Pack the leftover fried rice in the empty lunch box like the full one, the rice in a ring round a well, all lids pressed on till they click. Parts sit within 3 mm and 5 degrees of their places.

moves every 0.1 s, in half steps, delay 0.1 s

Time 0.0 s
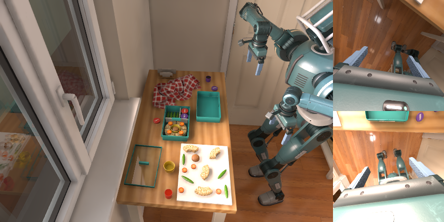C544 R605698536500600500485500599110e609657609 L615724446500600499486501599110e680670408

hold
B504501498
B513503492
B526506484
B539508477
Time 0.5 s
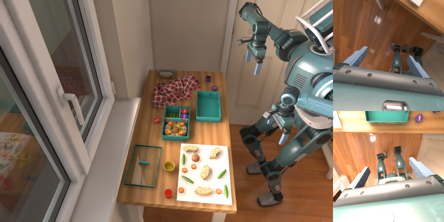C544 R600697536499600500488500599110e605657609 L608724446499600499488501599110e672670407

B549509471
B555511467
B560512464
B560512464
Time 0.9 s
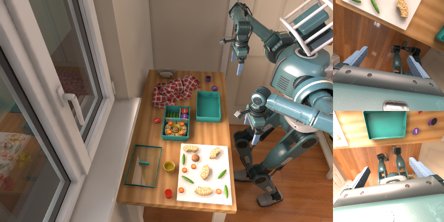C544 R577698538500600500498500600110e590657610 L575724448500600499498501600110e636670402

B558511465
B553510468
B545509473
B533507480
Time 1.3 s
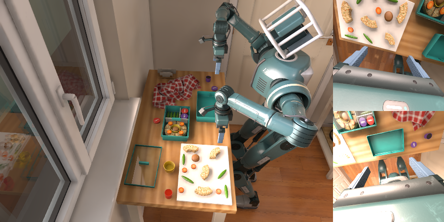C544 R554698542500600500508500600110e574657612 L543724452500600499508501600110e600670401

B521504487
B509502494
hold
hold
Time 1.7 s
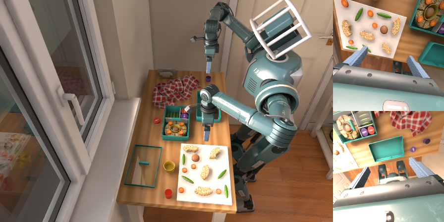C544 R549698543500600500510500599110e570657613 L536724454500600499511501599110e591670401

hold
hold
hold
hold
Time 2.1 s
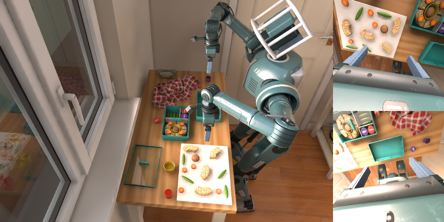C544 R549698543500600500510500599110e571657613 L537724454499600499510501599110e591670401

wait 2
L500500496500498500500
L499500490500494500500
L498500484500488502500
L498500480500484502500e515504492
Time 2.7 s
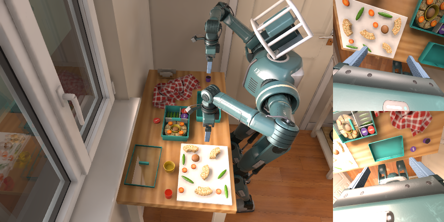C544 R549698543500600500510500599110e571657613 L536724453499600499508501600110e592670400

L497500474502480502500e521502491
L496500468502474502500e523510489
L495502462502470502500e525516487
L495504458504468502500e525518487
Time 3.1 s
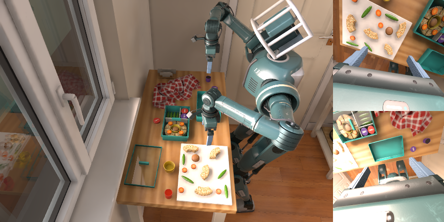C544 R549698543500600500510500599110e571657613 L536724446497600501489499599110e597673398

L497508458506466501500e526524485
L499512458506462501500e526528485
L499514460506462501500e525530487
L500518464508462499500e521536487
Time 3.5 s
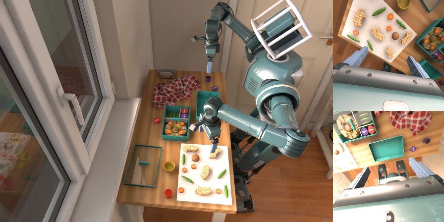C544 R549698543500600500510500599110e571657613 L535726436495600504462494592110e603679394

L498524468510460499500e517542488
L497528472510460497500e511540491
L493530479509462495500e507544491
L492534487511462495500e499550494
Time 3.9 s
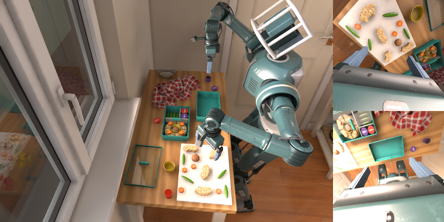C544 R549698543500600500510500599110e570657613 L535731428494599511436488576110e605689392

L489536495511464493500e495550495
L486536502509468493500
Re500500500 L483538510507470491500e478546503
L480536519507472491500e468548506
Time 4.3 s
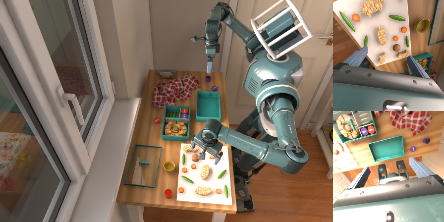C544 R549698543500600500510500599110e571657613 L532739427496598517417487555110e603700392

L475530525505476491500e464534506
L475528527503478490500e461528511
L471520530499480492500e457524513
L472520532497482492500e456518515
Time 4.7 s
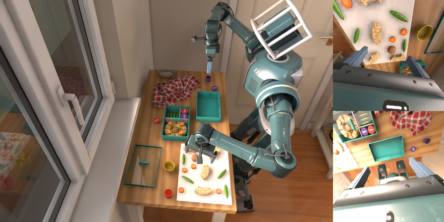C544 R549698543500600500510500599110e570657613 L527746432499598521408491537110e594707394

L472514534495484495500e458510515
L472508532493486495500e459500515
L473504527491486495500e458496517
L473502525490486497500e460490517
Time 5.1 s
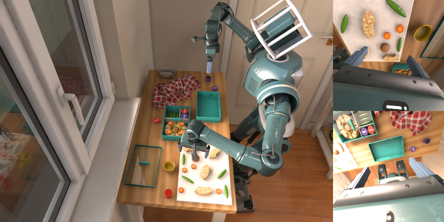C544 R549698543500600500510500599110e570657613 L521749439502598517403497525110e584707398

L474498521490488499500e464490516
L476494519488490501500e468488516
L480494515488490501500e470484516
L481494510488490501500e475482513
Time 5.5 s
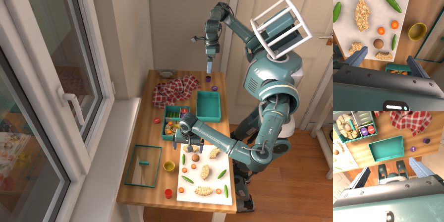C544 R549698543500600500510500599110e571657613 L515749444501600509401500517110e576705402

L483492508490492501500e477484513
L487492508492494501500e483486510
L491494505492496501500e485490510
L492496503494496501500e491490505
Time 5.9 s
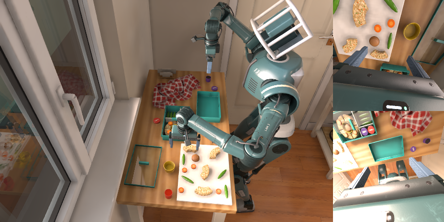C544 R549698543500600500510500599110e571657613 L512748446501600503401500511110e573702404

L494498501
L498498500
hold
hold
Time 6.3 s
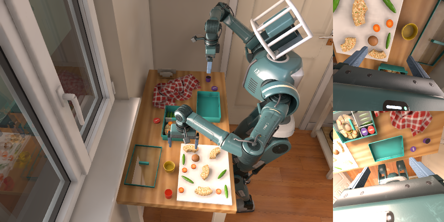C544 R549698543500600500510500599110e571657613 L511747446500600500400500509110e571701405

hold
R500508520500508500500 L498514500500500500460
R503518542500518500500 L498530498498498500460
R504530570500530500500 L498546498498498502460
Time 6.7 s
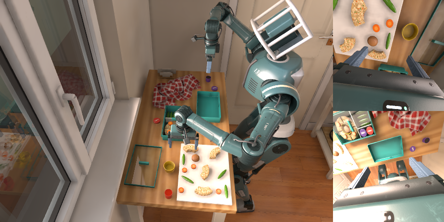C544 R550700547500600500516500599110e572659617 L511750446500600500400500509099e571702405

R507538590500540500500e542520580 L496552500500500502460
R508542604500546500500 L498546498500500500460
R509544608500546500500 L498532500500500500460
R507546610502546498500 L500516500500500500460
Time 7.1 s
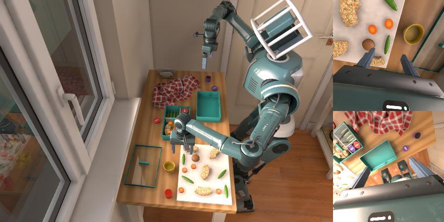C544 R551707566499600499544501590110e580663631 L510759445500600499400500508068e572704405

R507546610502548498500e569542572 L500504500500500500465
R509544608502548500500
R509544608502546502500
R507546610502546500500
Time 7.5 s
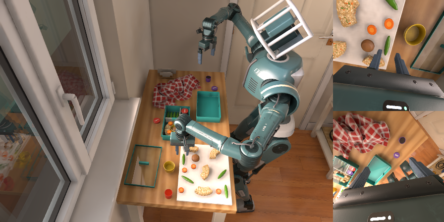C544 R553719592499600500576501565110e599676650 L510760445500600500400500508028e572704405

R507544608500548500500
R509544606500548500500
R509546608502546500500
R508544604502544500500
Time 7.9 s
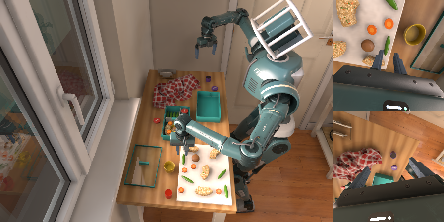C544 R555729616500600499594501534110e615689658 L510760445500600499400500508028e572704405

R507538592502540500500
R506530570502530500500
R503518544502518500500
R501508522502510500500
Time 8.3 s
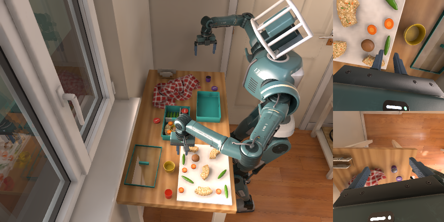C544 R557736632500600500599500511110e624695659 L510760445500600499400500508028e572704405

hold
hold
hold
hold
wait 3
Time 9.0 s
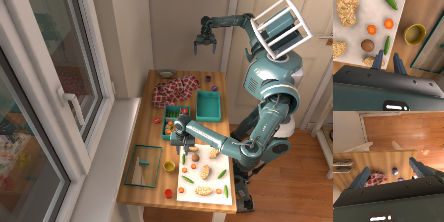C544 R556736633500600500600500509110e624695659 L510760445500600499400500508028e572704405

L505510493500498500500
L508522487500496500497
R500500500 L508532487
L503538494502498500497
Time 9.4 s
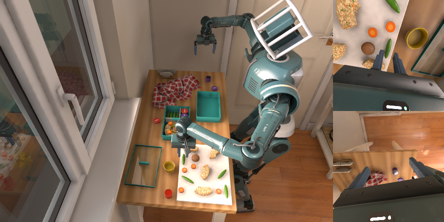C544 R556736632500600500600500509110e624695659 L512764443500600499400500507025e573705404

L502534498
L500522500500500500497
L500510500
L500504500500500500497
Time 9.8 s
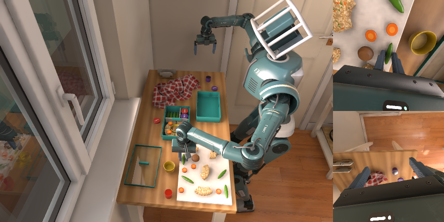C544 R556736633500600500600500509110e624695659 L512770443500600500400500506020e574707404

hold
L500500500500500500497
hold
L500498500500500500497
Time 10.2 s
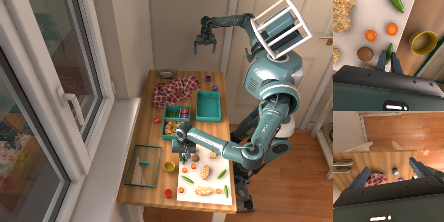C544 R556736633500600500600500509110e624695659 L512770443500600500400500506014e574707404

hold
L498496500
L498476500
L500452502
L505436511
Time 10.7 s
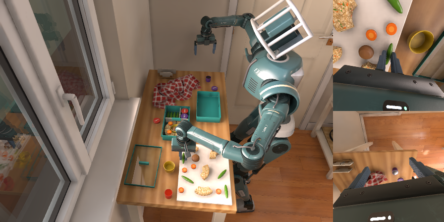C544 R556736633500600500600500509110e624695659 L512764443500600500400500506014e574706404

L509432527
L520454562498500500500
L530482599
L534494619500502500500
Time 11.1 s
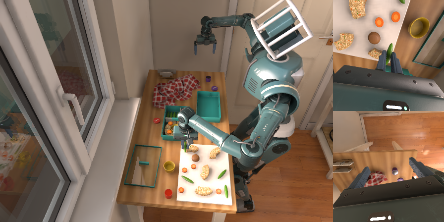C544 R556736633500600500600500509110e624695659 L516754457500600499400500506014e569704407

L535498621e447498545
Re502496500 L537502620e442498553
L537500622500500500500e439504566
L537500622
